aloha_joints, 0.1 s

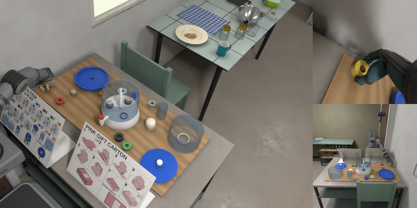R joints -9 66 20 70 29 26 -80, 550 282 44, 1 0 -100, 35 94 0, 44, tips 13 10 104, 20 66 106, 5 66 106. Torso joints 580. Base. Camera -43 -874 1317, 57 34 -75, 62 -78 11
[-0.152, 1.156, 0.341, 1.218, 0.505, 0.450, -1.398, 0.54, 0.013, 0.010, 0.104, 0.020, 0.066, 0.106, 0.005, 0.066, 0.106, 0.580, 0.000, 0.000, 0.000]

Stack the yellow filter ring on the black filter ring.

[-0.055, 0.979, 0.341, 1.431, 0.560, 0.357, -1.339, 0.36, 0.013, 0.022, 0.103, 0.019, 0.062, 0.105, 0.005, 0.059, 0.104, 0.580, 0.000, 0.000, 0.000]
